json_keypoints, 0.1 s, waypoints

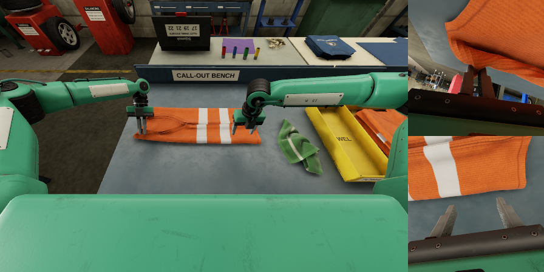R 481 -170 903, 0 1 -100, 5 -100 -1, 70. L 512 300 858, -72 1 -69, 14 -98 -16, 9. Base. Head 0 56. Camera 127 0 1397, 56 0 -83, 0 -100 0
{"right": {"points": [480.5, -171.6, 1023.3, 478.6, -125.1, 903.9, 483.0, -215.4, 902.8]}, "left": {"points": [598.3, 299.6, 940.9, 513.6, 286.4, 855.7, 509.6, 314.4, 860.2]}, "base": [0.0, 0.0, 0.000], "head": [0.001, 0.978]}

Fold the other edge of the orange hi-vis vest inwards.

{"right": {"points": [479.2, -171.4, 1023.0, 478.5, -124.9, 903.5, 482.9, -215.2, 902.5]}, "left": {"points": [598.2, 299.5, 937.2, 514.5, 288.0, 851.0, 510.8, 313.1, 855.1]}, "base": [0.3, 0.0, 0.000], "head": [-0.009, 0.972]}
